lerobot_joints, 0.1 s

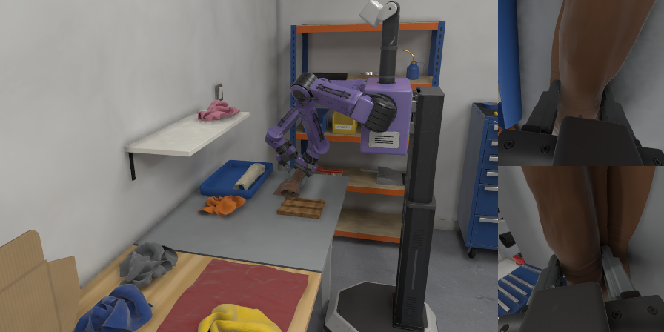R joints 93 23 49 77 -22 -94 -25, 427 -161 34, -57 0 -82, 82 -1 -57, 51. L joints 111 -12 40 109 -105 -59 62, 416 -22 34, 50 0 -87, -87 0 -50, 52. Torso joints 795. Base. Camera 57 1772 732, 29 -90 -32, -95 -30 -3
{"right_j1.pos": 92.9, "right_j2.pos": 23.5, "right_j3.pos": 48.9, "right_j4.pos": 77.2, "right_j5.pos": -22.3, "right_j6.pos": -93.6, "right_j7.pos": -24.7, "right_grip.pos": 54, "left_j1.pos": 111.1, "left_j2.pos": -11.8, "left_j3.pos": 40.4, "left_j4.pos": 109.3, "left_j5.pos": -104.7, "left_j6.pos": -58.5, "left_j7.pos": 62.0, "left_grip.pos": 55, "t1.pos": 795.0, "forward.pos": 0.0, "left.pos": 0.0, "turn_left.pos": 0.0}

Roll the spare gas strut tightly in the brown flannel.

{"right_j1.pos": 93.2, "right_j2.pos": 23.5, "right_j3.pos": 48.9, "right_j4.pos": 77.1, "right_j5.pos": -21.9, "right_j6.pos": -94.0, "right_j7.pos": -24.6, "right_grip.pos": 70, "left_j1.pos": 111.0, "left_j2.pos": -11.8, "left_j3.pos": 40.4, "left_j4.pos": 109.2, "left_j5.pos": -104.6, "left_j6.pos": -58.5, "left_j7.pos": 61.8, "left_grip.pos": 49, "t1.pos": 795.0, "forward.pos": -0.1, "left.pos": 0.0, "turn_left.pos": 0.0}
